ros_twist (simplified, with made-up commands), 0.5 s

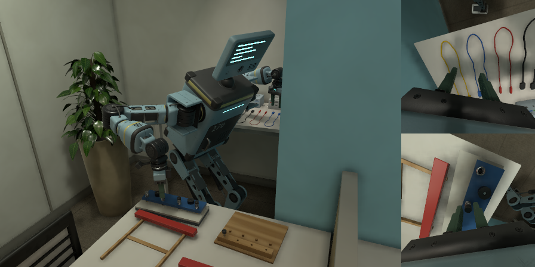R 228 -542 831, 0 0 -100, -79 62 0, 24. L 114 522 931, -1 1 -100, -99 13 1, 50. Base. Camera 1137 -1180 1547, -66 64 -38, 71 70 -5

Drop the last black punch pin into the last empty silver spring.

right_twist: {linear: {x: 0.061, y: 0.004, z: 0.048}, angular: {x: 0.00, y: 0.00, z: 0.00}}
right_gripper: {position: 0.024}
left_twist: {linear: {x: 0.000, y: 0.000, z: 0.000}, angular: {x: 0.00, y: 0.00, z: 0.00}}
left_gripper: {position: 0.050}
cmd_vel: {linear: {x: 0.000, y: 0.000}, angular: {z: 0.000}}
